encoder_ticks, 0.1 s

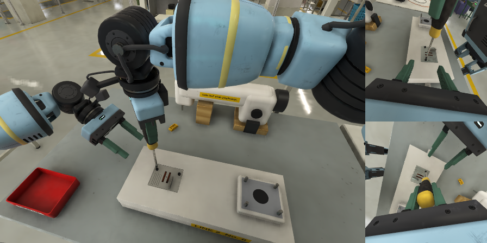R joints 125 -5 -91 81 -75 90 -34, 420 110 230, 1 0 -100, 87 49 1, 29. L joints 83 55 -69 94 132 -75 99, 447 182 138, -28 -80 -53, -95 32 1, 60. Torso joints 457. Base. Head 6 45. Camera 163 8 527, 71 7 -70, 10 -99 0
3475,1995,1008,2966,1195,3068,1658,29,2994,2675,1263,3123,3549,1197,3179,60,457,0,0,2048,2113,2555

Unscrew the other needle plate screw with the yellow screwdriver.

3503,1998,980,2974,1226,3038,1984,0,2995,2676,1263,3124,3549,1197,3179,60,457,0,0,2048,2114,2556
